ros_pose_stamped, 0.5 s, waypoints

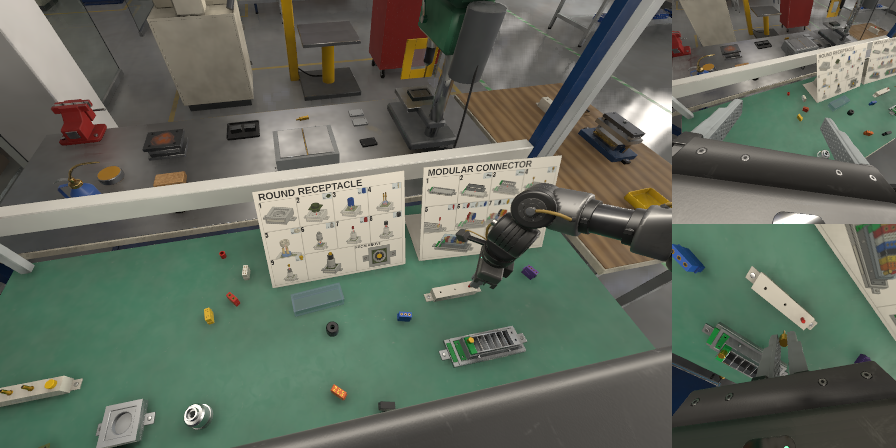R 412 -445 120, 0 -1 -100, 80 -61 1, 12. L 307 508 474, 77 -41 -49, -53 -84 -13, 110. Base. Head -11 52. Camera 125 -13 828, 60 -12 -79, -19 -98 0
right_pose: {position: {x: 0.4122, y: -0.4455, z: 0.1203}, orientation: {x: 0.896, y: 0.444, z: 0.001, w: 0.004}}
right_gripper: {position: 0.0115}
left_pose: {position: {x: 0.3074, y: 0.5084, z: 0.4735}, orientation: {x: 0.820, y: -0.272, z: 0.496, w: 0.086}}
left_gripper: {position: 0.1100}
base: {forward: 0.0000, left: 0.0000, turn_left: 0.000}
head: {pan: -0.191, tilt: 0.907}

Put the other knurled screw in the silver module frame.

right_pose: {position: {x: 0.2875, y: -0.5027, z: 0.1196}, orientation: {x: 0.727, y: 0.687, z: -0.003, w: 0.003}}
right_gripper: {position: 0.0081}
left_pose: {position: {x: 0.3068, y: 0.5076, z: 0.4741}, orientation: {x: 0.820, y: -0.272, z: 0.496, w: 0.086}}
base: {forward: 0.0001, left: 0.0000, turn_left: 0.000}
